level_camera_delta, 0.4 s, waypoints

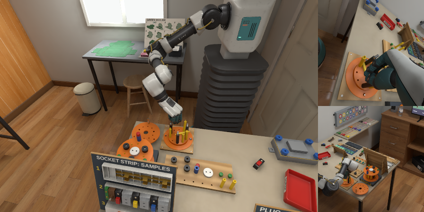R 55 586 568, 0 100 0, 87 0 -49, 0, tips 15 42 124, 24 51 126, 7 51 125, -10 40 64, -22 39 58. Base. Camera 685, -2 65 76, 100 4 0

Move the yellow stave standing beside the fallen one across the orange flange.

R506494501498496502500t500497500i500505500m500504500r500500499l501500499 B500500500
